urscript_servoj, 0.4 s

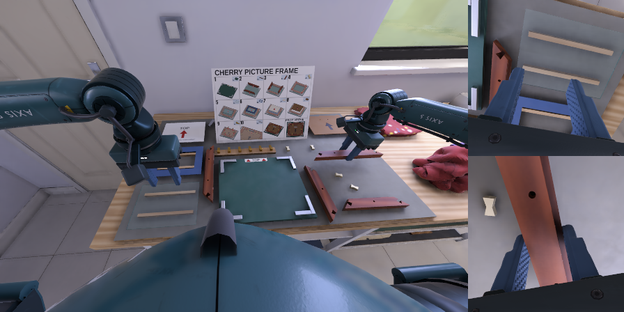R joints 85 67 -96 81 -90 79 -76, 481 -456 892, 1 0 -100, 100 0 1, 35. L joints 101 46 -92 130 -80 90 -97, 327 144 1005, 0 0 -100, 0 100 0, 46. Torso joints 394. Base. Head -4 48. Camera 108 -6 1320, 67 -5 -74, -7 -100 0
servoj([1.4822, 1.1729, -1.6680, 1.4119, -1.5792, 1.3783, -1.3331]) # right
rq_move(173) # right
servoj([1.7647, 0.8112, -1.6108, 2.2687, -1.3991, 1.5623, -1.6880]) # left
rq_move(148) # left
set_torso([0.394])
set_base([0.000, 0.000, 0.0000])
set_head([-0.0683, 0.8338])

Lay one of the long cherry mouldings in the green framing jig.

servoj([1.5491, 1.2120, -1.7297, 1.7889, -1.6119, 1.3897, -0.9952]) # right
rq_move(255) # right
servoj([1.7660, 0.8120, -1.6097, 2.2690, -1.3975, 1.5631, -1.6884]) # left
set_base([0.000, 0.000, 0.0001])
